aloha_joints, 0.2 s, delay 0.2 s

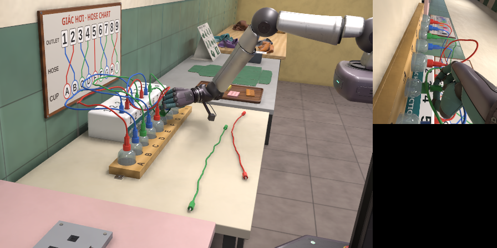R joints 3 88 -17 62 -46 -73 -27, 767 13 87, 91 8 -41, 6 95 32, 0, tips 12 35 106, 19 55 109, 6 45 62, -10 43 56, -22 42 50. Torso joints 794. Base. Camera 369 1385 566, 19 -92 -35, -97 -23 6
[0.051, 1.543, -0.295, 1.080, -0.806, -1.269, -0.464, 0.00, 0.012, 0.035, 0.106, 0.019, 0.055, 0.109, 0.006, 0.045, 0.062, -0.010, 0.043, 0.056, -0.022, 0.042, 0.050, 0.794, 0.000, 0.000, 0.000]

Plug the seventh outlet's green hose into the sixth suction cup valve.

[0.032, 1.533, -0.317, 1.086, -0.824, -1.218, -0.450, 0.00, 0.020, 0.055, 0.093, 0.024, 0.032, 0.092, 0.006, 0.045, 0.061, -0.010, 0.044, 0.055, -0.022, 0.043, 0.050, 0.794, 0.000, 0.000, 0.000]
